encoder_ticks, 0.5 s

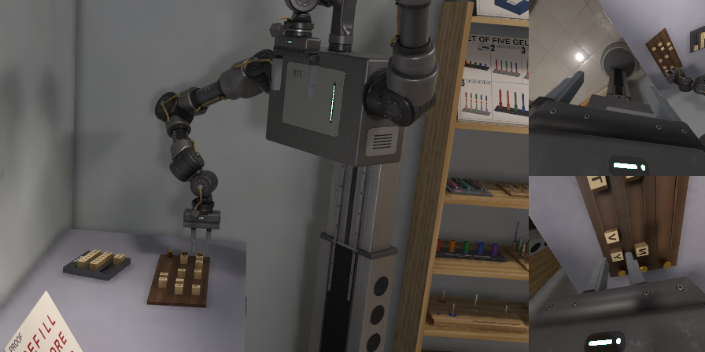R joints 33 63 -95 122 -46 -48 77, 203 -356 813, 0 0 -100, 80 -60 0, 31. L joints 153 20 -100 130 -54 52 -148, 299 105 1378, 0 0 -100, 0 -100 0, 110. Torso joints 888. Camera 1383 1297 1562, -63 -74 -24, -77 63 8
2422,2766,972,3438,1526,1504,2920,31,3787,2281,913,3532,1436,2635,370,110,888

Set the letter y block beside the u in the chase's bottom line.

2417,2765,973,3430,1536,1508,2909,31,3787,2280,913,3532,1436,2634,370,110,888
